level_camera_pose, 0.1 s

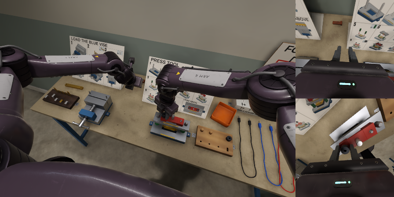R 86 619 364, 1 100 0, 66 -1 -75, 33. L -66 574 537, 17 84 52, 95 0 -32, 23. Base. Camera 1615, 0 80 60, 100 0 0
R521655341501600500566499425033 L484643384517584552595500468023 B500500500

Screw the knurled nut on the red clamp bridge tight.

R521655341501600499592499460033
